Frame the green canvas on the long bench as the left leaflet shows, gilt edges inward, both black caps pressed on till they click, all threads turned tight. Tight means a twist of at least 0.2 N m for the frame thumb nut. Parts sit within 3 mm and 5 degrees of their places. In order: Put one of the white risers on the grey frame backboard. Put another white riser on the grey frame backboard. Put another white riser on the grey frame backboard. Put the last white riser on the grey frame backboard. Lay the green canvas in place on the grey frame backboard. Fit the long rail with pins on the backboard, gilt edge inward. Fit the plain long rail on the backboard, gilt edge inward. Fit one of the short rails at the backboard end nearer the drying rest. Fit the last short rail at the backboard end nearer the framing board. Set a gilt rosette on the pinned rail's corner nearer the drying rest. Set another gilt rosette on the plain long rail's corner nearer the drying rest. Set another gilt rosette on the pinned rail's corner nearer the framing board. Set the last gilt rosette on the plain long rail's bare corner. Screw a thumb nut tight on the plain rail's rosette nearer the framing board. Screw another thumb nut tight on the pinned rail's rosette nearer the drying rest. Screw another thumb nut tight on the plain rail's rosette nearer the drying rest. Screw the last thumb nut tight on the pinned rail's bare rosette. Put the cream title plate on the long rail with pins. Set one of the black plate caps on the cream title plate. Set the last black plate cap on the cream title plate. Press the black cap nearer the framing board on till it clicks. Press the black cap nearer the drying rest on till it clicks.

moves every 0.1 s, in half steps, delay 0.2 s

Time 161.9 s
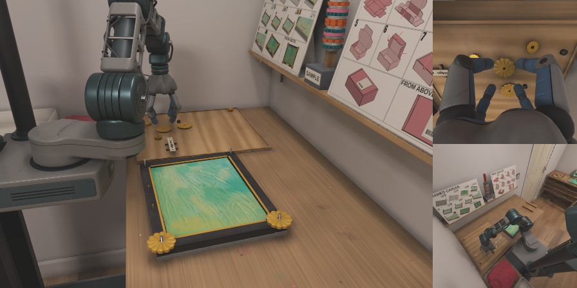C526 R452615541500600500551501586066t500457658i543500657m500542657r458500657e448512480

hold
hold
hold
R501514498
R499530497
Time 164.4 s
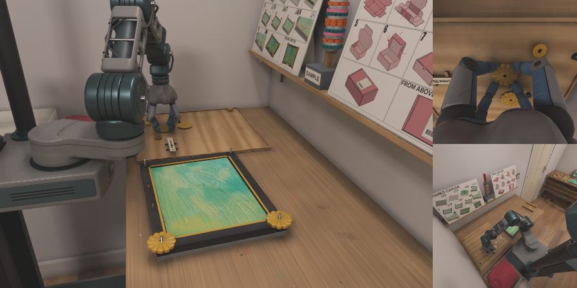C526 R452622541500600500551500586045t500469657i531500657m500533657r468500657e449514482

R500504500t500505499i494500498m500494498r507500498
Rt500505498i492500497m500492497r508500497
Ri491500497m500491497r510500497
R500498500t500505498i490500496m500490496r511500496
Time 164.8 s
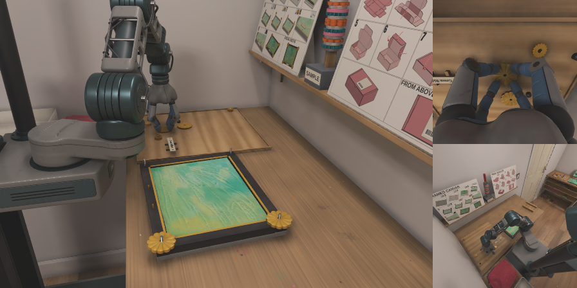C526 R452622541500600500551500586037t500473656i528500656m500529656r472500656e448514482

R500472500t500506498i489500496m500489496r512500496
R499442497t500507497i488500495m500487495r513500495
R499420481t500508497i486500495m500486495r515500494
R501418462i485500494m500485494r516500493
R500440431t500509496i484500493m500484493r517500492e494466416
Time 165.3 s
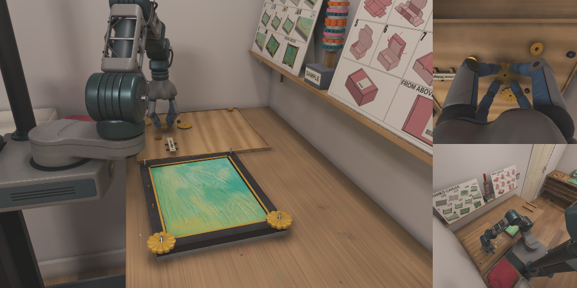C526 R452614540500600500551500586037t500473656i528500656m500529656r472500656e448510477

R499468403t500510495i483500492m500483492r518500492
R499488387500500500500t500511495i482500491m500481491r519500491
R497496386t500512495i480500491m500480491r520500491
R498500384m500479491r522500490
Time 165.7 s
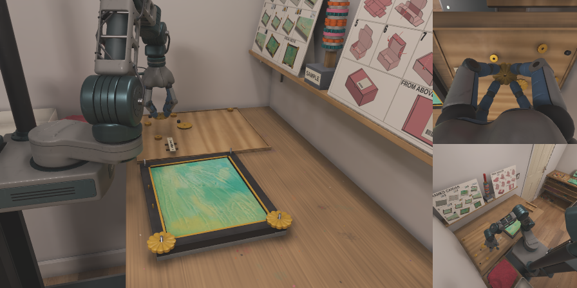C526 R452603524500600500551500586037t500473656i528500656m500529656r472500656e446503458

R498500384t500513494i478500490m500478490r523500489
R498500384t500514494i477500489m500477489
R500500385r524500488
R500500385
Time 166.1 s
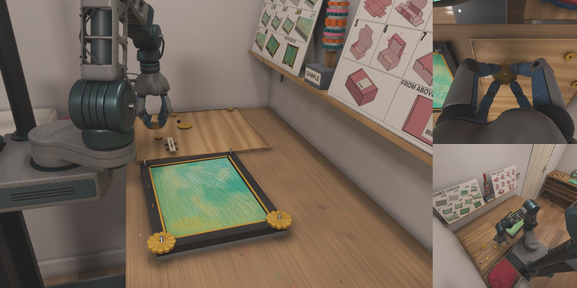C526 R451603500500600501551499586037t500473656i528500656m500529656r472500656e443498437

R499500387
R499502387e459494406
R499508396e450498422
R498522430e462500465
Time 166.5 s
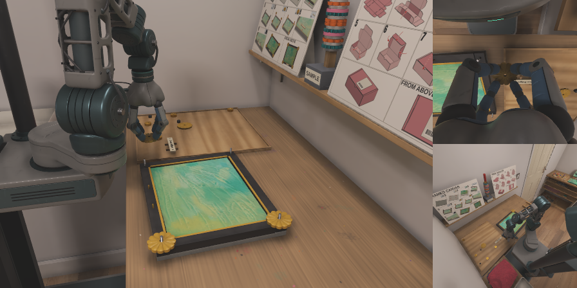C526 R451603476500600501551499586037t500473656i528500656m500529656r472500656e436495416

R499536469e484502507
R500528496e498502520
hold
hold
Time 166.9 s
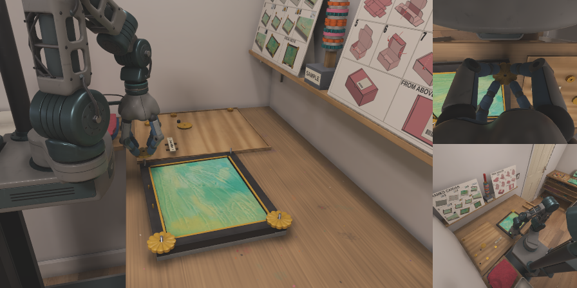C526 R450609464500600500551500586037t500473656i528500656m500529656r472500656e431496413

hold
R502500501
hold
hold
hold
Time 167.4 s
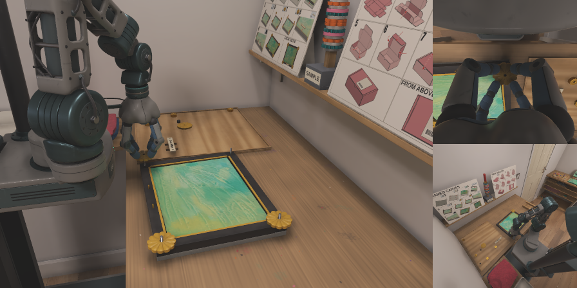C526 R450609464500600500551500586037t500473656i528500656m500529656r472500656e431496414

R498510499
R497518498
R497522498
R498520499
R498520499e498504520
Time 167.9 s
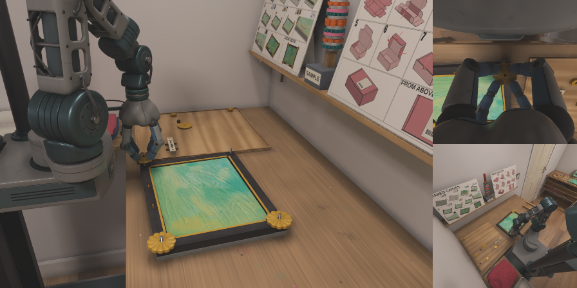C526 R450611464500600500551500586037t500473656i528500656m500529656r472500656e432496415

R500518500e496506519
R498512499e498504512
Re500502504
hold
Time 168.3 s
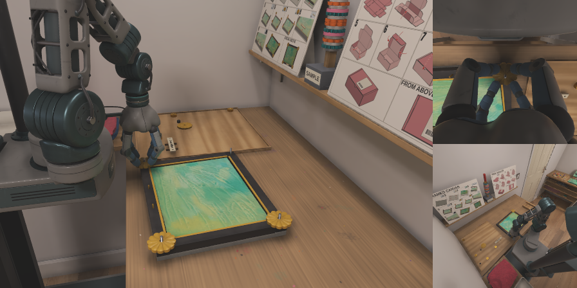C526 R450615464500600500551500586037t500473656i528500656m500529656r472500656e432497419

hold
Rt500512495i480500490m500480490r521500490
Rt500501498i493500496m500493496r508500496
Rt500489501i509500500m500508500r492500500
Rt500485501i514500501m500513501r486500501
Rt500486502i516500502m500515502r484500502
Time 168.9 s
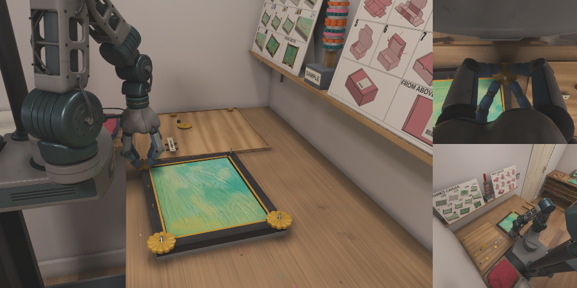C526 R450616464500600500551500586037t500473656i528500656m500529656r472500656e432497419

Ri509500501m500509501r491500501
Rt500498501i503500501m500503501
hold
R502484501
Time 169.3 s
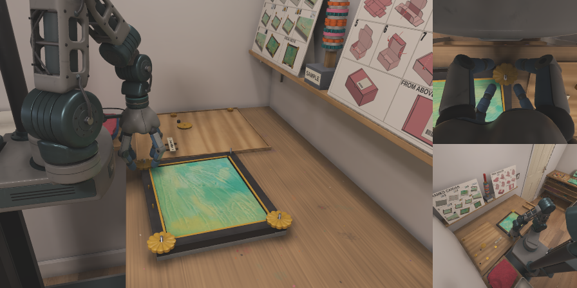C526 R450616464500600500551500586066t500457657i542500657m500543657r458500657e432497419

R501456503
R505444524
R512458560
R522480592
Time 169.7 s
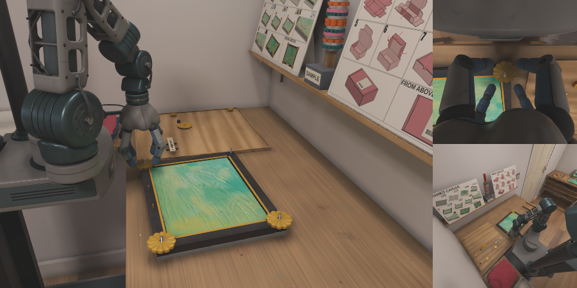C526 R450610464500600500551499586066t500457658i542500658m500543658r457500657e430496415

R525494606
R524500608
R523500609
R523500609
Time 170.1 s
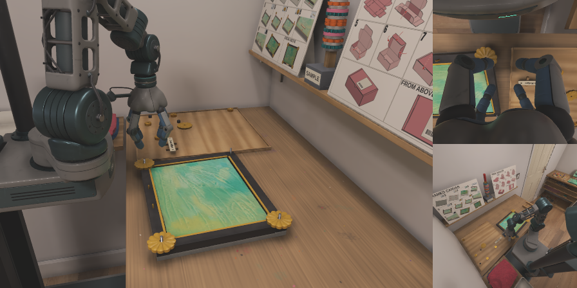C526 R454606480500600500551500586066t500457658i542500658m500543658r457500657e436497425

R524500608
R524502608
R523502609
R523500609
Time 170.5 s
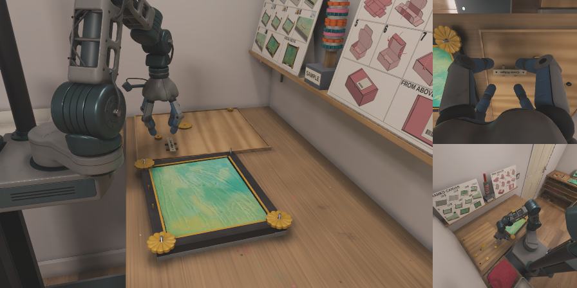C526 R459606503500600499551501586066t500457658i542500658m500543658r457500657e444502444

R526500609
R526500609
R524500608
R520510599
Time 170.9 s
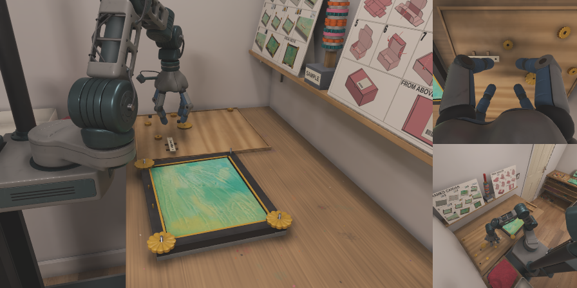C526 R465606526500600499551501586066t500457658i542500658m500543658r457500657e451508463

R518530583
R512544557
R506546526
R502534505
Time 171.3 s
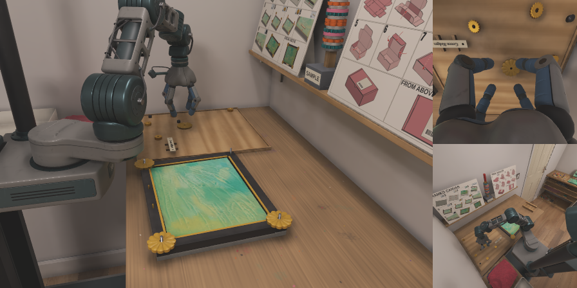C526 R469608546500600499551501586066t500457658i542500658m500543658r457500657e455516481

R501516498
hold
hold
hold
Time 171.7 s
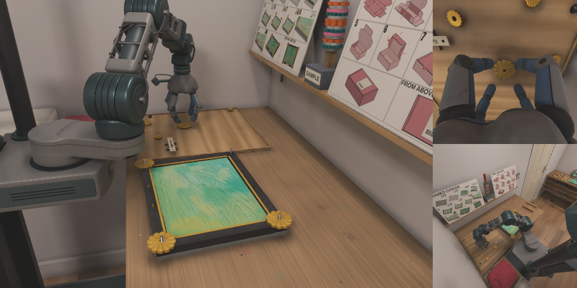C526 R470616550500600500551500586066t500457658i542500658m500543658r457500657e456520486

hold
R501514498
R502528497
R502534497
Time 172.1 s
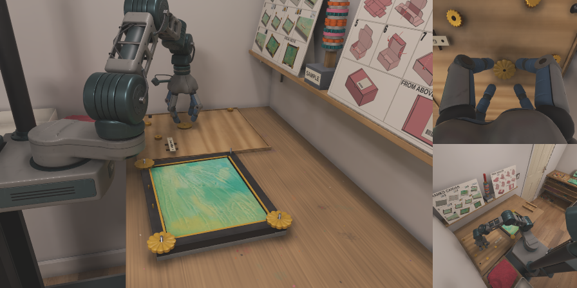C526 R470616550500600500551500586066t500457658i542500658m500543658r457500657e456520486

R500528500
R500516500
hold
hold
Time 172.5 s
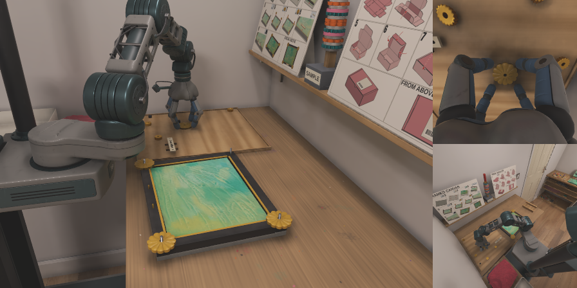C526 R470622549500600500551500586066t500457658i542500658m500543658r457500657e457522488

R500500500
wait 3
Rt500506500i495500500m500494500r505500500
hold
Rt500506500i495500500m500494500r505500500
Rt500506500i495500500m500494500r505500500
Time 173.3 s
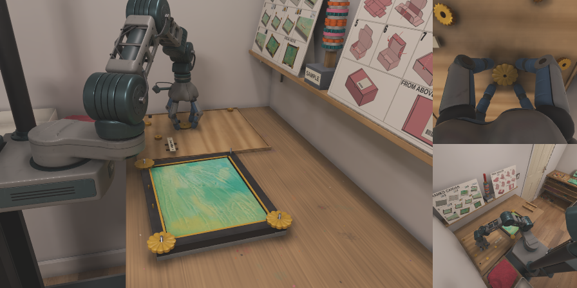C526 R470622549500600500551500586064t500459658i541500658m500541658r458500657e457522488

Rt500506500i495500500m500494500r505500500
Rt500506500i495500500m500494500r505500500
Rt500501500i495500500m500499500r505500500
Ri495500500r505500500
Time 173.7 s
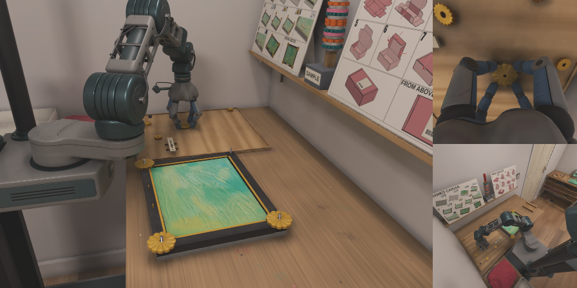C526 R470622549500600500551500586048t500467658i535500658m500534658r465500657e457522488

Rt500503499i499500500m500496499r501500500
Rt500508497i492500497m500488496r507500497
Rm500489496
Ri491500497m500491497r507500497
Rt500504499m500494498r505500499
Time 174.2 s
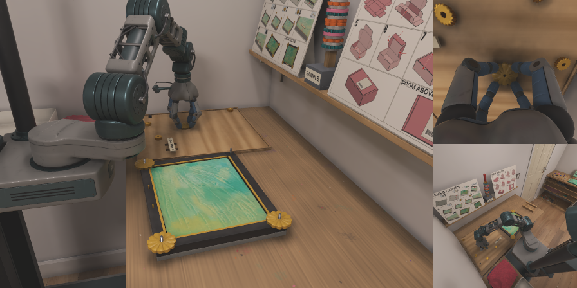C526 R470622550500600500551500586036t500473656i528500657m500528656r472500656e457522488

Ri494500498m500492498r506500499
Rt500505498i493500497m500491497r507500497
R501498498t500506498i492500497m500490496r508500497
R500476500t500507497i490500496m500489495r509500496
R501446498i489500496m500487495r511500496e497486480
R506424490t500509497i488500495m500486494r512500495
R515422477i487500494m500485493r513500494
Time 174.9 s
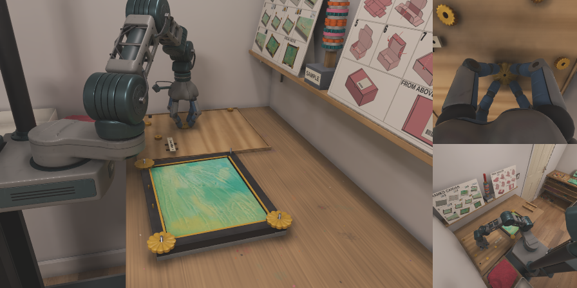C526 R471619550500600500551500586036t500473656i527500656m500528657r472500656e456520486

R531440453t500510496i486500494m500484493r514500494
R545462431499500502500t500511495i484500493m500483492r516500493
R556480417t500512495i483500492m500481491r517500492
R558494413
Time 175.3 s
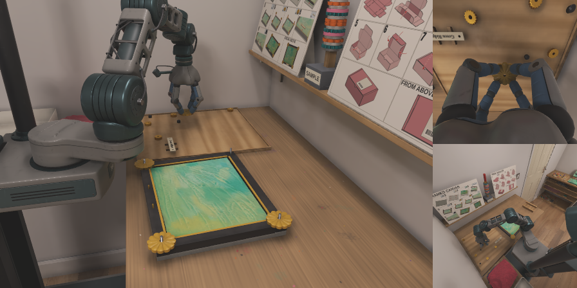C526 R474606545500600500551499586036t500473656i527500656m500528657r472500656e457515479

R558500413t500513494i481500491m500479490r519500491
R557500410t500514494i480500490m500478489r520500490
R559500411t500515494i479500490m500477489r521500490
R559500411t500516493i477500489m500476488r522500489
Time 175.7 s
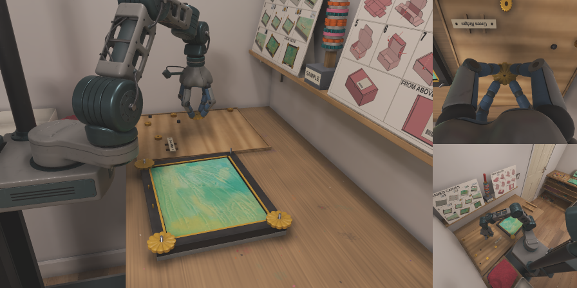C526 R487603524500600500551500586036t500473656i527500656m500528657r472500656e460510462

R559500411i477500488m500475487r523500488
R559500411e508498445
R557500410
R556500412
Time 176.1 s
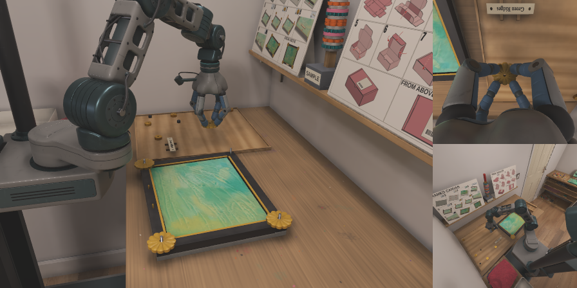C526 R497603508500600500551500586036t500473656i527500656m500528657r472500656e461508453

R555506418
R549514429
R530524455
R511532481
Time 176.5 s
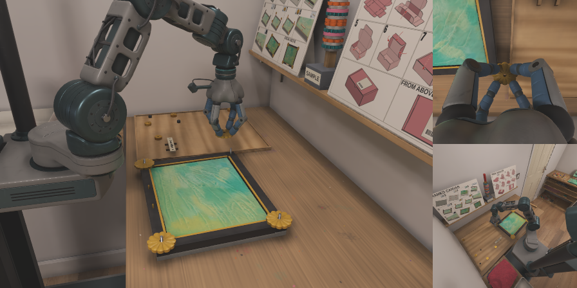C526 R509604490499600500551500586036t500473656i527500656m500528657r472500656e464508443

R501522498
R500508500
hold
hold
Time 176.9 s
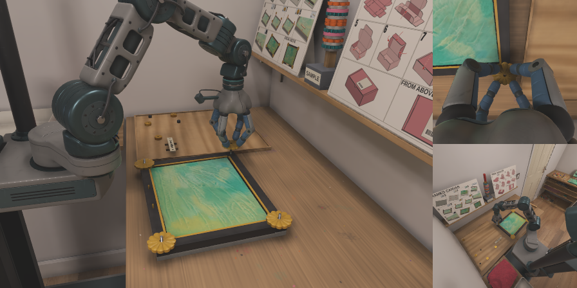C526 R513609483499600500551500586036t500473656i527500656m500528657r472500656e466509441

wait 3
R497510501
R495518502
R497522501
R500522500
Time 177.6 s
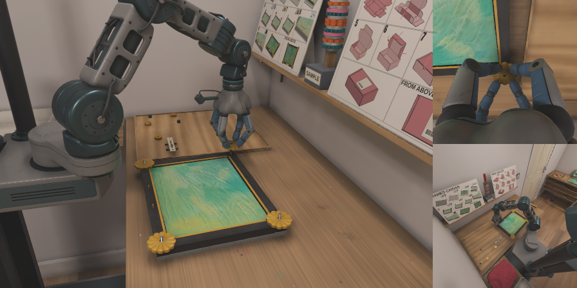C526 R513610484500600500551500586036t500473656i527500656m500528657r472500656e466509442

R497522501
R497518501
R497512501
hold
